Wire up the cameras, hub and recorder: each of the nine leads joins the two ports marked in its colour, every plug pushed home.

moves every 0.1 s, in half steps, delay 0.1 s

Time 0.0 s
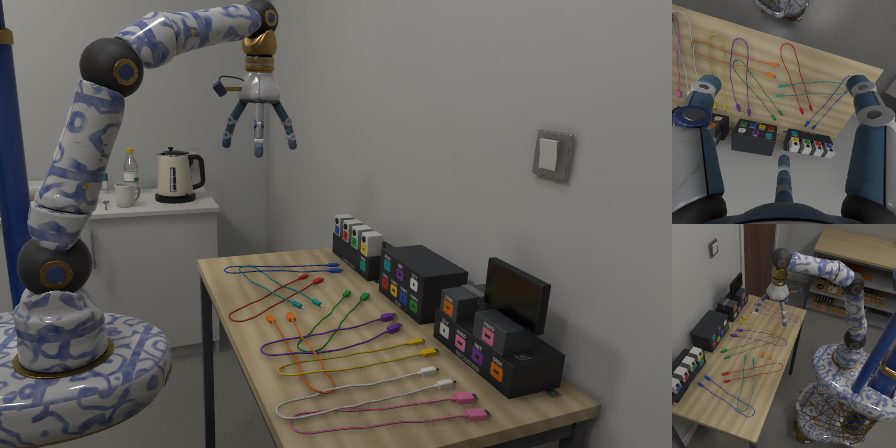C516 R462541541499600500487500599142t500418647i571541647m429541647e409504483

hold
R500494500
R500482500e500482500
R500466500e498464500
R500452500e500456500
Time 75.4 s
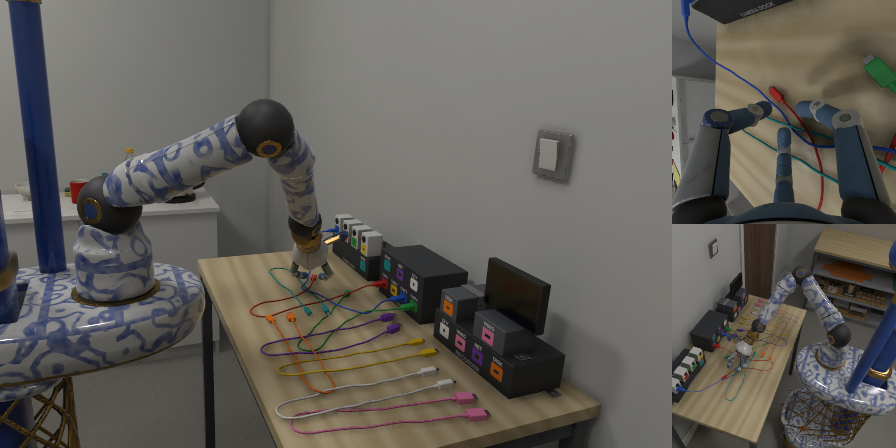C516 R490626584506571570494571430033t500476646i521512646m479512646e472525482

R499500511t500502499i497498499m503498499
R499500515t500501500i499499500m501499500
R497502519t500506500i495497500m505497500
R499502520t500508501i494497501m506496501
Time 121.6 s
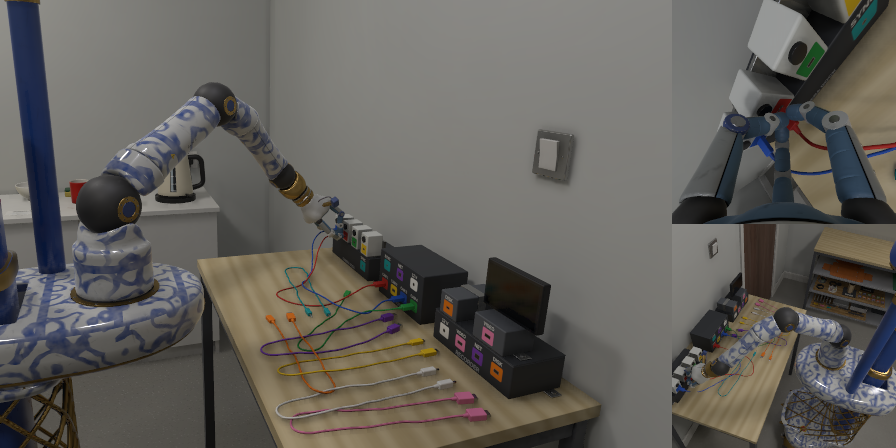C516 R506617634565571527434570472002t500498640i512504644m489504644e434522560

hold
R515504501
Ri478492487
Rt500504498i479491488m520491488
R514504503
hold
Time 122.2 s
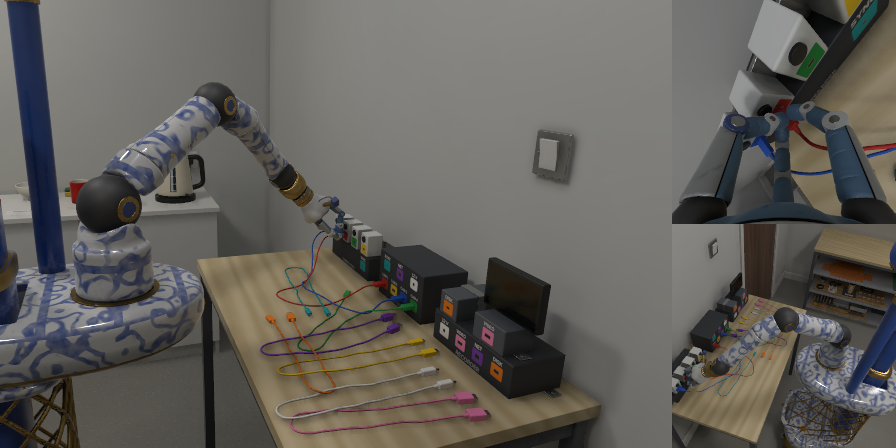C516 R506617634565571527434570472002t500498640i512504644m489504644e434522560

Ri482492490m518493490
R510504503t500501499i492496496m508497496
R505502503t500499500i500500501m500500501
R504502502t500498500i501501500m499500500
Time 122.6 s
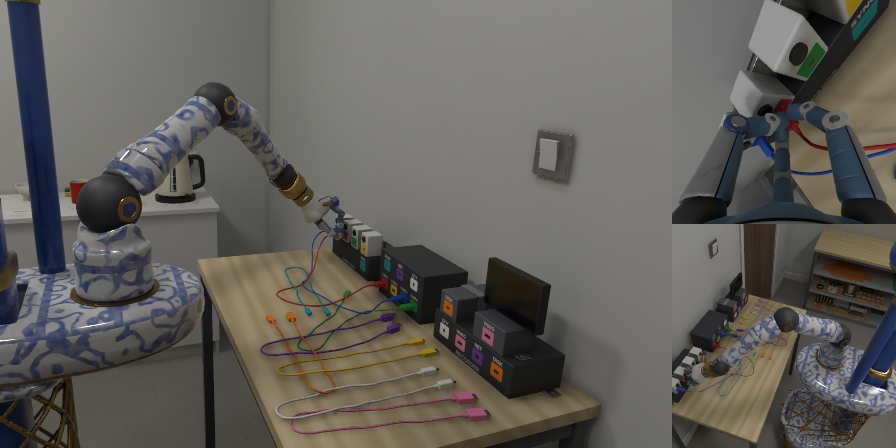C516 R506617634565571527434570472003t500498640i513504645m488504644e434522560

Rt500498500i501501500m499501500
R500500500502500496500t500497500i501501499m499501499
R496498498505500491500t500494501i503502500m497503500
R494498499507500486500t500487504i507506501m492506501
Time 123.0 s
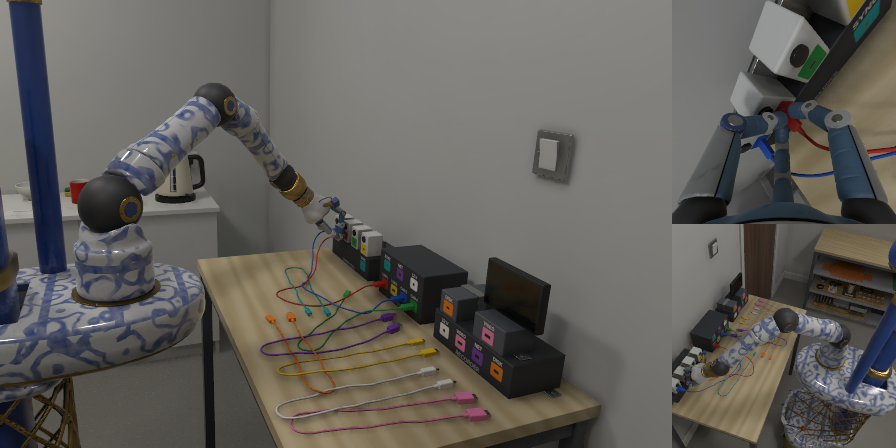C516 R507617634567569528437573473009t500495640i516506645m486505644e432521561

R492496498507500481500t500485505i507507501m494506502
R489496494508500480500t500487505i503505502
R484496492507500481500t500488505i500502501
R481498490507500483500t500489504e461502514
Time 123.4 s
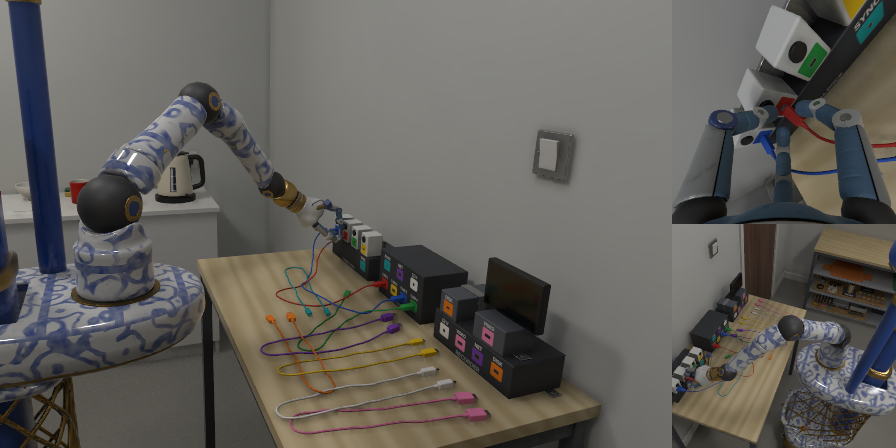C516 R505616633575559531446581477027t500482644i521512646m480511646e424522565

R477502488506498485500m499501500e469502511
R476504490t500499500e477498506
R482504491502500496500t500502499
R489502494
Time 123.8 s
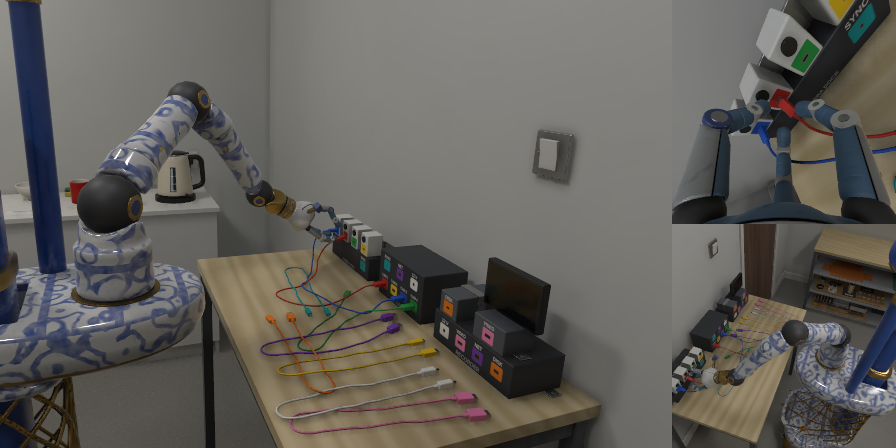C516 R500616631579551534453586479032t500474647i520512647m480511646e418522567

R496500498
hold
hold
R500504500t500504500i496498500m503499500
R501506498m504498500
